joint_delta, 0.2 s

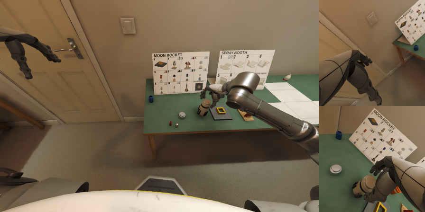R joints 35 60 -37 128 48 -74 41, 589 -238 127, 0 0 -100, 92 39 0, 65, tips 12 10 134, 25 92 135, 6 92 135, -11 44 72. L joints 8 85 31 128 87 -95 38, 470 481 383, 0 0 -100, -100 0 0, 104, tips 9 10 133, 25 -112 135, 7 -113 135, -11 -113 131. Torso joints 637. Base. Camera 131 8 592, 65 6 -76, 9 -100 0

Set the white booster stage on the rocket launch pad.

R485491491492477513497501t500500500i500500500m500500500r500500500 B500500500
